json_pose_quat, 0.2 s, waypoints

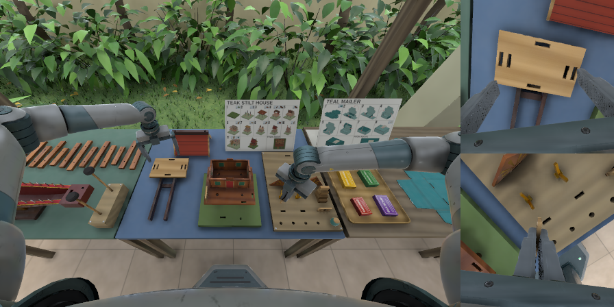R 442 -230 890, 1 0 -100, -74 -67 0, 5. L 660 331 901, 0 0 -100, 34 -94 0, 128. Base. Head 0 50. Camera 133 0 1549, 64 0 -77, 0 -100 0
{"right": {"position": [0.442, -0.230, 0.890], "rotation": [0.001, -0.915, 0.403, -0.003], "gripper": 0.005}, "left": {"position": [0.660, 0.331, 0.901], "rotation": [0.002, -0.985, -0.175, 0.001], "gripper": 0.128}, "base": [0.000, 0.000, 0.000], "head": [0.000, 0.872]}

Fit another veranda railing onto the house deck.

{"right": {"position": [0.446, -0.197, 0.902], "rotation": [0.001, -0.952, 0.305, -0.002], "gripper": 0.000}}
